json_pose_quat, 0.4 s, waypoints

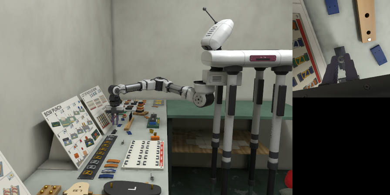R 816 7 56, 0 0 -100, -100 0 0, 15. Base. Camera 481 1518 516, 8 -98 -18, -100 -8 -1
{"arm": {"position": [0.816, 0.007, 0.056], "rotation": [0.003, -0.708, 0.706, -0.001], "gripper": 0.015}, "base": [0.000, 0.000, 0.000]}

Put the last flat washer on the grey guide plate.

{"arm": {"position": [0.710, -0.101, 0.093], "rotation": [0.002, -0.708, 0.706, 0.000], "gripper": 0.000}}
